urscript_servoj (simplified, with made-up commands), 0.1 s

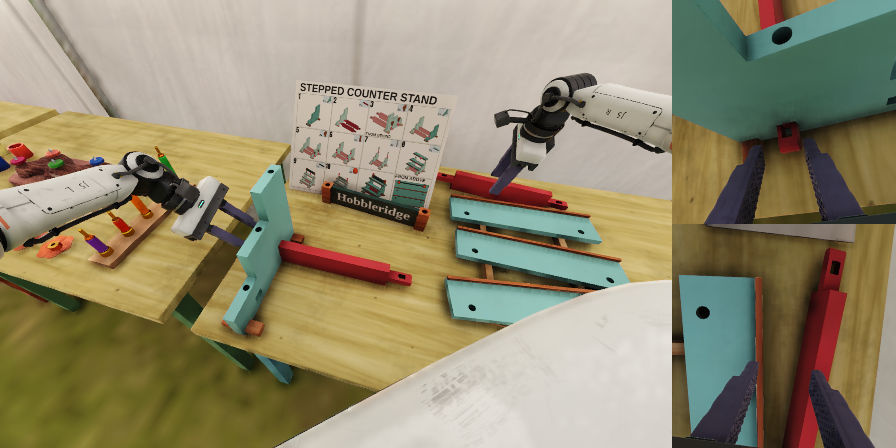R joints 94 77 -102 64 -91 71 -57, 470 -661 96, 18 -14 -97, 69 -69 22, 54. L joints 87 12 -115 46 -34 65 -117, 561 6 58, -18 -58 -79, -76 59 -26, 42. Torso joints 359. Base. Head -23 48. Camera 142 -31 526, 61 -26 -74, -39 -92 0
right: servoj([1.6386, 1.3456, -1.7857, 1.1247, -1.5914, 1.2385, -0.9962])
right: rq_move(147)
left: servoj([1.5222, 0.2128, -2.0014, 0.8072, -0.5875, 1.1424, -2.0378])
left: rq_move(171)
set_torso([0.359])
set_base([0.000, 0.000, 0.0000])
set_head([-0.3998, 0.8403])

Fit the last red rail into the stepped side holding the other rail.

right: servoj([1.6686, 1.2726, -1.8700, 0.9203, -1.5323, 1.1944, -1.1160])
left: servoj([1.5296, 0.2134, -2.0110, 0.8112, -0.5764, 1.1415, -2.0392])
set_torso([0.357])
set_base([0.000, 0.000, 0.0001])
